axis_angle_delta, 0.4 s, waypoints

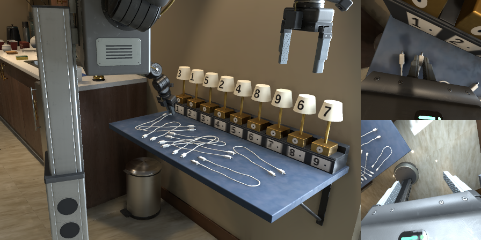R 418 -434 492, 0 0 -100, 0 -100 0, 110. L 483 625 33, 39 23 -89, 50 -86 0, 12. Base. Camera -110 -1039 604, 34 88 -33, 94 -35 3

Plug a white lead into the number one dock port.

right position: 0.0 0.0 0.0
left position: 3.4 0.9 0.6; rotation: -0.01 0.00 -1.00 9.8; gripper: 0.0
